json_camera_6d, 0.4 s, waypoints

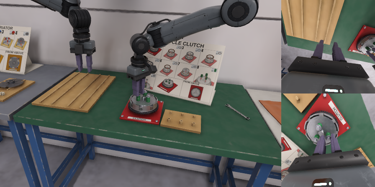R -9 -7 852, -3 88 47, -69 32 -65, 21. L -247 -112 872, -3 88 47, 99 9 -9, 32. Base. Camera 488, 3 -89 -46
{"right": {"position": [-0.009, -0.007, 0.852], "rotation": [0.726, 0.339, -0.598, -0.687, 0.324, -0.651], "gripper": 0.021}, "left": {"position": [-0.247, -0.112, 0.872], "rotation": [0.122, -0.459, 0.880, 0.992, 0.085, -0.093], "gripper": 0.032}, "base": [0.000, 0.000, 0.000]}

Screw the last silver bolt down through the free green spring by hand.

{"right": {"position": [-0.011, -0.007, 0.852], "rotation": [0.984, -0.050, 0.172, 0.176, 0.462, -0.869], "gripper": 0.021}, "left": {"position": [-0.247, -0.112, 0.872], "rotation": [0.122, -0.458, 0.880, 0.992, 0.085, -0.093], "gripper": 0.032}, "base": [0.000, 0.000, 0.000]}
